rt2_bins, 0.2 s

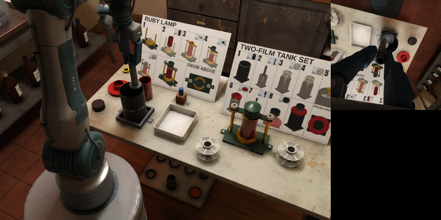R 449 114 298, -1 -1 -100, 5 100 -1, 24. Base. Camera -276 -473 945, 61 37 -70, 49 -87 -5

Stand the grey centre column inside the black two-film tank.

0 129 141 118 128 128 128 252 128 128 128
